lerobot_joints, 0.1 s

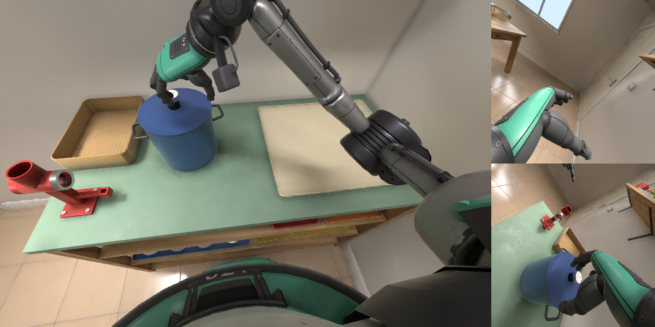R joints 62 19 -45 110 58 -86 -24, 466 42 296, 38 -3 -92, 10 99 1, 73, tips 14 3 124, 24 91 125, 6 91 125, -10 40 66, -21 39 60. L joints -32 13 49 139 -16 -61 127, 276 613 256, 83 46 -32, 48 -88 -1, 96, tips 15 12 123, 21 -106 124, 4 -106 125, -13 -107 122, -28 -104 102. Torso joints 299. Base. Camera 104 -14 543, 56 -11 -82, -18 -98 1
{"right_j1.pos": 62.0, "right_j2.pos": 19.1, "right_j3.pos": -45.0, "right_j4.pos": 110.0, "right_j5.pos": 58.2, "right_j6.pos": -86.2, "right_j7.pos": -24.0, "right_grip.pos": 76, "right_thumb_x.pos": 14.5, "right_thumb_y.pos": 2.9, "right_thumb_z.pos": 124.5, "right_index_x.pos": 23.9, "right_index_y.pos": 90.5, "right_index_z.pos": 125.3, "right_middle_x.pos": 6.1, "right_middle_y.pos": 90.8, "right_middle_z.pos": 125.0, "right_ring_x.pos": -10.0, "right_ring_y.pos": 40.3, "right_ring_z.pos": 65.8, "right_little_x.pos": -21.1, "right_little_y.pos": 39.3, "right_little_z.pos": 59.7, "left_j1.pos": -32.4, "left_j2.pos": 13.0, "left_j3.pos": 48.9, "left_j4.pos": 139.5, "left_j5.pos": -15.7, "left_j6.pos": -61.5, "left_j7.pos": 127.4, "left_grip.pos": 100, "left_thumb_x.pos": 15.0, "left_thumb_y.pos": 12.0, "left_thumb_z.pos": 123.1, "left_index_x.pos": 21.1, "left_index_y.pos": -105.7, "left_index_z.pos": 124.2, "left_middle_x.pos": 4.0, "left_middle_y.pos": -106.2, "left_middle_z.pos": 125.3, "left_ring_x.pos": -12.6, "left_ring_y.pos": -106.9, "left_ring_z.pos": 121.5, "left_little_x.pos": -28.1, "left_little_y.pos": -104.4, "left_little_z.pos": 102.2, "t1.pos": 298.6, "forward.pos": 0.0, "left.pos": 0.0, "turn_left.pos": 0.0}

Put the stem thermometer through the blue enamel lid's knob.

{"right_j1.pos": 61.4, "right_j2.pos": 19.9, "right_j3.pos": -44.8, "right_j4.pos": 111.6, "right_j5.pos": 58.5, "right_j6.pos": -86.8, "right_j7.pos": -23.3, "right_grip.pos": 76, "right_thumb_x.pos": 14.5, "right_thumb_y.pos": 2.8, "right_thumb_z.pos": 124.5, "right_index_x.pos": 23.8, "right_index_y.pos": 90.7, "right_index_z.pos": 125.3, "right_middle_x.pos": 6.1, "right_middle_y.pos": 90.9, "right_middle_z.pos": 125.0, "right_ring_x.pos": -10.1, "right_ring_y.pos": 40.4, "right_ring_z.pos": 65.9, "right_little_x.pos": -21.5, "right_little_y.pos": 39.1, "right_little_z.pos": 59.1, "left_j1.pos": -32.3, "left_j2.pos": 13.0, "left_j3.pos": 48.9, "left_j4.pos": 139.5, "left_j5.pos": -15.7, "left_j6.pos": -61.5, "left_j7.pos": 127.4, "left_grip.pos": 100, "left_thumb_x.pos": 15.0, "left_thumb_y.pos": 11.9, "left_thumb_z.pos": 123.1, "left_index_x.pos": 21.1, "left_index_y.pos": -105.6, "left_index_z.pos": 124.2, "left_middle_x.pos": 4.0, "left_middle_y.pos": -106.2, "left_middle_z.pos": 125.3, "left_ring_x.pos": -12.6, "left_ring_y.pos": -106.9, "left_ring_z.pos": 121.5, "left_little_x.pos": -28.1, "left_little_y.pos": -104.4, "left_little_z.pos": 102.2, "t1.pos": 298.6, "forward.pos": 0.0, "left.pos": 0.1, "turn_left.pos": 0.0}
